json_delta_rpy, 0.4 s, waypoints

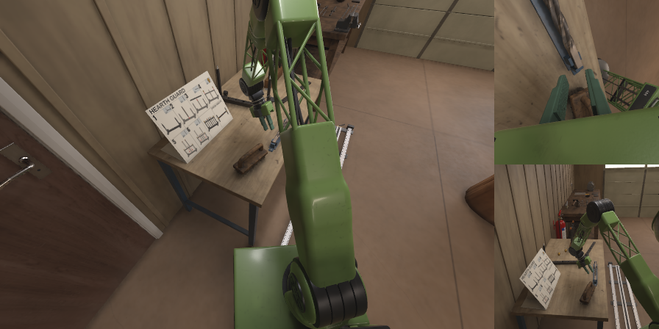R 756 30 835, -37 -38 -85, -53 -66 53, 30. Base. Camera 15 190 1488, 62 -4 -78, -6 -100 0

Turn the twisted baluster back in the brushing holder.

{"arm": {"position": {"x": 85.5, "y": -73.9, "z": -46.0}, "rotation": {"roll": -6.3, "pitch": 13.7, "yaw": 1.2}}, "base": {"forward": 0.1, "left": 0.0, "turn_left": 0.0}}
